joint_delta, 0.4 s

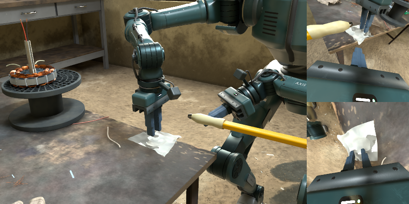R joints 78 49 -88 97 84 -87 -43, 463 -243 35, -7 -1 -100, 100 1 -7, 20. L joints 62 9 -106 118 -7 -75 85, 360 -138 47, 69 -56 -45, -63 -77 -1, 0. Torso joints 126. Camera 1075 221 432, -74 -56 -38, -60 80 -2

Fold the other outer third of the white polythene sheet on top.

R480492495478478530487492 L499500500500499500500501
